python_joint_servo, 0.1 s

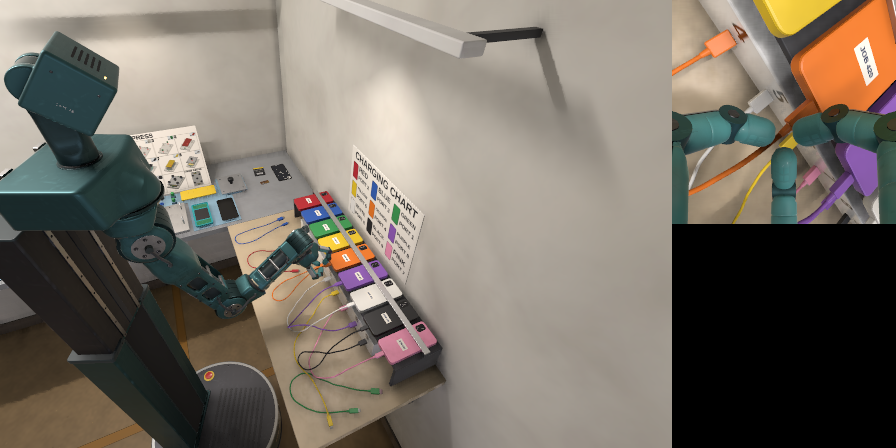R joints -28 14 111 33 -108 70, 460 256 115, 52 20 -83, 72 -63 30, 15, tips 0 -16 136, 14 8 137, -14 8 136. Torso joints 743. Base. Camera 445 -524 1016, 5 74 -67, 100 -4 3
arm.servo_j([-0.492, 0.250, 1.934, 0.576, -1.886, 1.220])
arm.gripper.move(0.015)
arm.move_thumb(0.000, -0.016, 0.136)
arm.move_index(0.014, 0.008, 0.137)
arm.move_middle(-0.014, 0.008, 0.136)
torso.move(0.743)
base.move(0.000, 0.000, 0.000)

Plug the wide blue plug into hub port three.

arm.servo_j([-0.503, 0.168, 2.050, 0.554, -1.840, 1.193])
arm.move_middle(-0.015, 0.008, 0.136)
